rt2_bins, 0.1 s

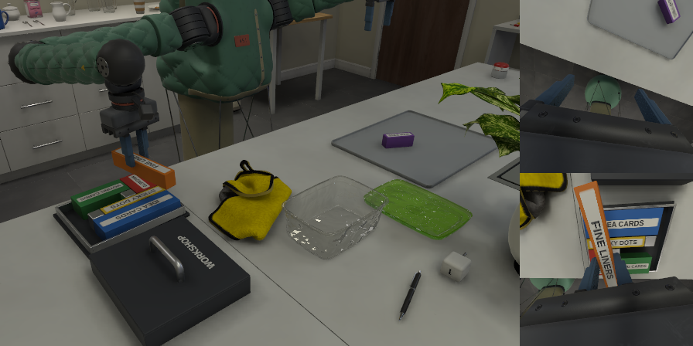R 579 -797 140, 0 1 -100, 9 -100 -1, 26. L 634 97 306, 0 0 -100, 0 -100 0, 110. Base. Camera 1334 -1222 573, -59 64 -50, 73 68 0

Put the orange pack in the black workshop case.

0 123 109 127 128 129 120 255 128 128 128 128 128 128 0 128 128 128
